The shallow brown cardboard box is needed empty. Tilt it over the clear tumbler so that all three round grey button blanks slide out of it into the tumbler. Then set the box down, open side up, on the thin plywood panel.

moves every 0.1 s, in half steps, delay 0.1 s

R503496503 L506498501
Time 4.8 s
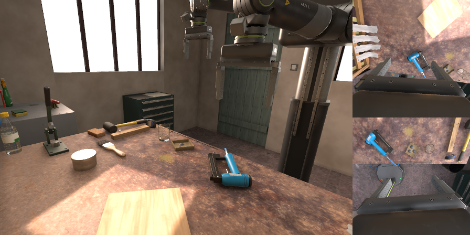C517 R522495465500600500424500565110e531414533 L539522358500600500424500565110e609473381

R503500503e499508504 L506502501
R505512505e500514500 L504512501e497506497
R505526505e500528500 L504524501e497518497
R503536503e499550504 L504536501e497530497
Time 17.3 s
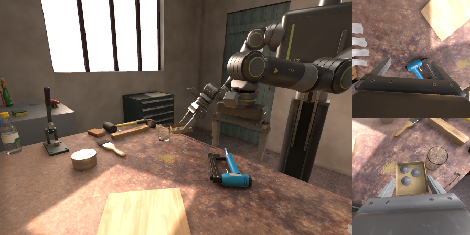C517 R506571455442581492491504600084e573542522 L539556358500600500424500565110e609506380

R486456499496528474497
R484464498494528476497
R484470500494526476497
R483474502492526475497
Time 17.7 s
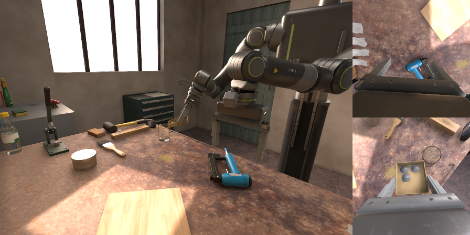C517 R503563454457590499513507599084e554533520 L539556358500600500424500565110e609506381

R483480504489526477497
R482484506489526479497
R484488506486526480497
R485490509481526483497
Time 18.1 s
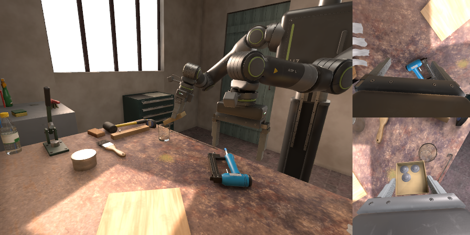C517 R498560455473596498534512593084e542522522 L539556358500600500424500565110e609506381

R487492511478526490497
R490494514473524500497
R496494516473522508497
R501496515474522512497
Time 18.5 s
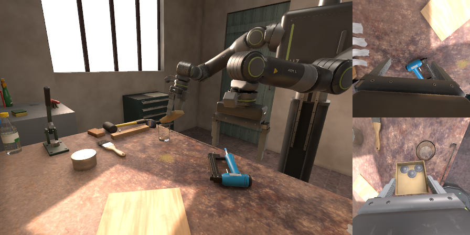C517 R496559458473595484551528581084e541509533 L539556358500600500424500565110e609506381

R501498513475522517497
R502500511477524519497
R503502511479524520500
R503502511481524520500
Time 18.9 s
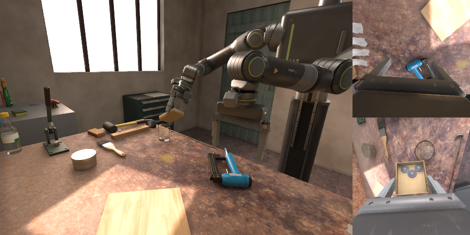C517 R495560461458587474559548565084e546504542 L539556358500600500424500565110e609506380

R504504509484522517500
R504504507486518513500
R502504507489514510500
R501504506492510506500
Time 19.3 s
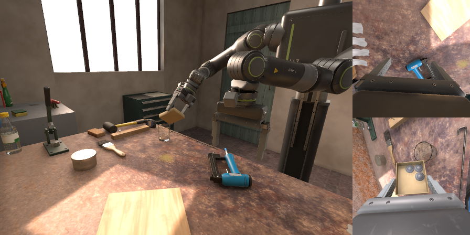C517 R496561463445579472562560550084e553508545 L539556358500600500424500565110e609506380

R501500502495506503500
R501498502498502500497
R504498501500500500497
R504498501500500500497
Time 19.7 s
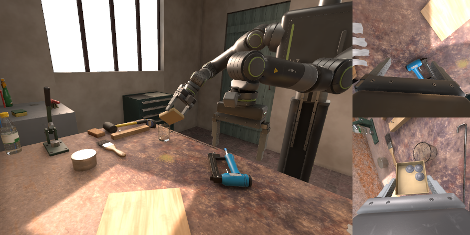C517 R495561463444578472563562547084e554509545 L539556358500600500424500565110e609506380

R502498500500500500497
R502496500500500500497
R502498500500500500497
R502498500500500500497
R504498501500500502497
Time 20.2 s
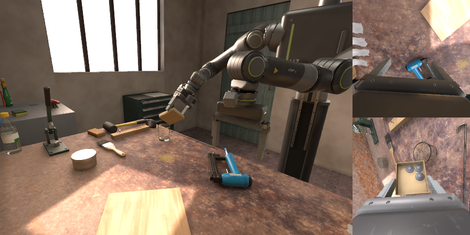C517 R495561463444578472563562547084e554509545 L539556358500600500424500565110e609506380

R504496501500500502497
R504498501500500500497
R500496500499502496500
R493496502495504486500
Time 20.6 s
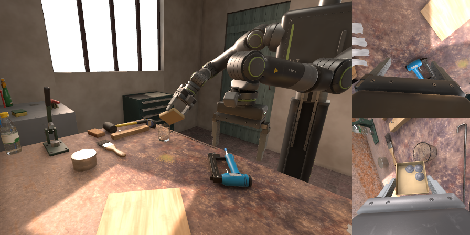C517 R496561463444578472563562547084e554508546 L539556358500600500424500565110e609506380

R489496503493506478500
R486496505489508470497
R484496506488508466497
R482496506488508466497
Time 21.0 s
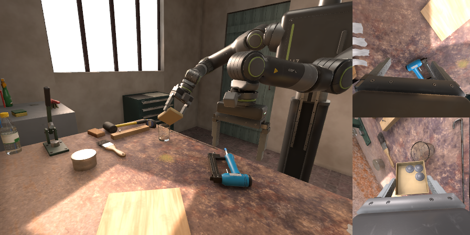C517 R492561464458585469576552539084e546497545 L539556358500600500424500565110e609506380

R482498506488506464500
R482500506490504465497
R483502504490504465500
R485504504488504464500
